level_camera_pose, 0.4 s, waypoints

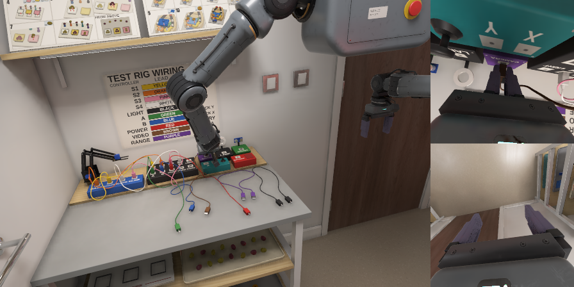R 632 471 1002, 0 100 0, -98 0 -19, 94. L -102 559 1135, -17 61 77, -98 1 -22, 15. Base. Camera 1431, -4 41 91, 99 10 0
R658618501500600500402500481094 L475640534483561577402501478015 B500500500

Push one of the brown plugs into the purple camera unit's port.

L475642534483562577402500478000
